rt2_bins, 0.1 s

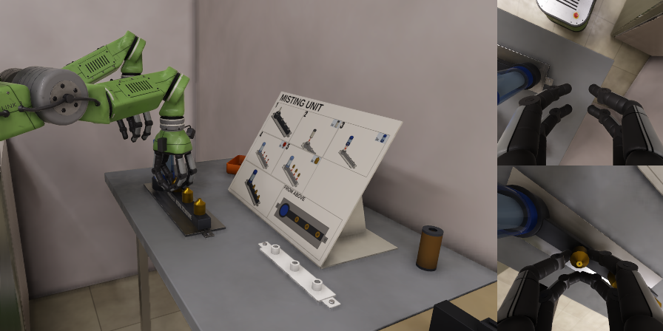R 508 45 52, 1 1 -100, 60 -80 0, 19, tips 19 -18 146, 18 17 146, -18 4 143, -18 -5 143. L 473 303 129, 0 0 -100, -36 93 0, 25, tips 19 20 146, 18 -21 147, -18 -20 147, -18 20 146. Base. Camera 203 -899 418, 46 84 -30, 88 -47 4

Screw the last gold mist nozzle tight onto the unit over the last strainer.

0 127 129 128 128 128 120 248 128 128 128 128 128 128 128 128 128 128 128 128 128 128 128 128 128 128 205 128 128 128 128 128 128 128 128 128 128 128 128 128 128 128
